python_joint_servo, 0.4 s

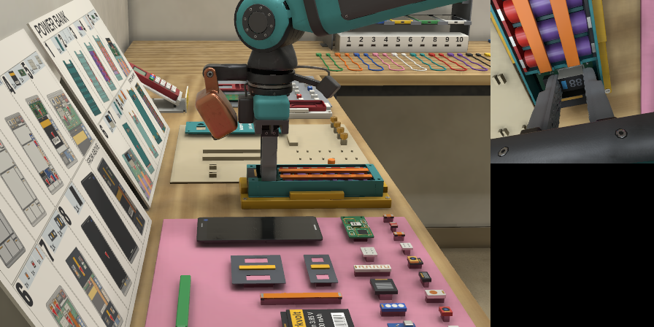R joints 14 14 93 0 73 -27, 764 -180 863, 0 0 -100, -22 97 0, 25. Camera 605 818 1208, 18 -93 -31, -98 -19 1
arm.servo_j([0.252, 0.241, 1.626, 0.003, 1.267, -0.479])
arm.gripper.move(0.025)

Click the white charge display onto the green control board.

arm.servo_j([0.251, 0.241, 1.626, 0.003, 1.273, -0.479])
arm.gripper.move(0.035)
